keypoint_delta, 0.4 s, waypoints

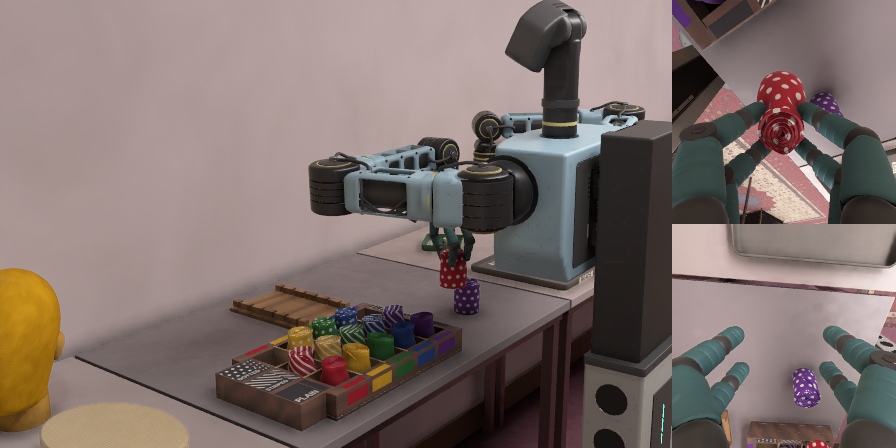R 343 545 2097, -1 100 0, 82 1 -58, 66, tips 19 -41 131, 19 41 131, -19 42 131, -19 -42 131. L 238 549 1821, 18 98 8, -36 -1 93, 24, tips 19 19 131, 19 -22 131, -19 -17 132, -19 17 131. Base. Camera 1536, 0 25 97, 100 2 0

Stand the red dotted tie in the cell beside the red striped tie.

R500500500496500503503500498t500500500i500501500m500500500r500500500 L362497416520500468486499491t500497499i500506499m500508498r500495498 B500500500
